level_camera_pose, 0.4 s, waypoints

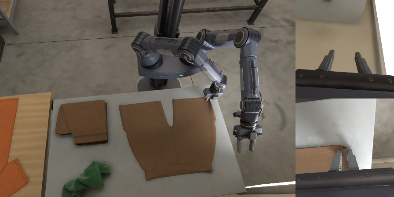R 461 1183 594, 0 100 0, 99 0 12, 13. L 498 919 199, 9 71 -70, 99 0 12, 50. Base. Camera 1998, 4 89 45, 100 -4 0
R615796398500600500599500512013 L625730300509571430599500512050 B500500500

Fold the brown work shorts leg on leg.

R615797399500600501599500512006
